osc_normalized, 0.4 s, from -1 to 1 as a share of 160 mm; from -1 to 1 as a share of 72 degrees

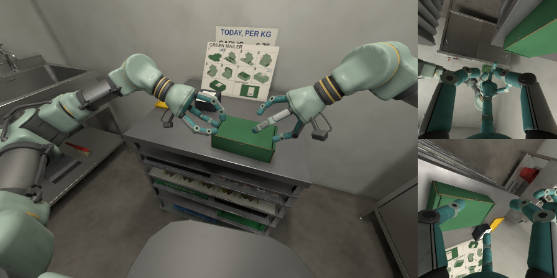R 498 -72 1029, 11 64 -77, 12 76 64, 90, tips 0 -53 146, 46 27 146, -47 26 146. L 459 67 1047, -6 -86 -50, 76 29 -59, 30, tips 0 23 147, 20 -12 146, -20 -11 146. Base. Head 11 41. Camera 108 17 1303, 73 15 -66, 20 -98 0

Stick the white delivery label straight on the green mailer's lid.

[0.000, -0.002, 0.000, 0.000, 0.000, 0.000, -0.28, 0.000, 0.000, 0.000, 0.000, 0.000, 0.000, 0.000, 0.000, 0.000, 0.241, -0.230, 0.086, -0.146, -0.299, -0.010, 0.57, 0.000, 0.000, 0.000, 0.000, 0.000, 0.000, 0.000, 0.000, 0.000, 0.000, 0.000, 0.000, 0.000, 0.000]
